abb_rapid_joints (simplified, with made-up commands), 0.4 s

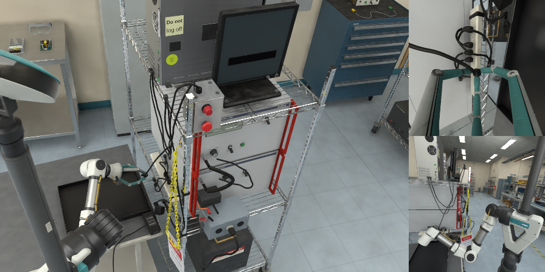R joints 27 2 49 101 108 84 82, 323 -725 98, -44 -74 -50, 64 12 -76, 16, tips 0 -16 198, 13 9 199, -10 6 197. Torso joints 381. Base. Camera -616 267 1608, 38 -63 -67, -82 -57 6
MoveAbsJ [27.4,2.0,49.5,101.1,107.8,84.0,82.0], v10, fine, tool0;
g_MoveTo 15.9;
Set_thumb [0.0,-15.6,197.5];
Set_index [13.3,8.7,198.5];
Set_middle [-9.9,6.0,197.4];
Set_torso [380.7];
Set_base [0.0,0.0,0.0];

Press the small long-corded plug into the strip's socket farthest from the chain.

MoveAbsJ [40.1,11.0,57.1,89.5,110.6,94.3,74.3], v150, fine, tool0;
g_MoveTo 27.5;
Set_thumb [0.0,10.6,187.5];
Set_index [-21.7,-14.3,179.5];
Set_middle [21.0,-12.2,181.4];
Set_base [0.0,-0.2,0.0];
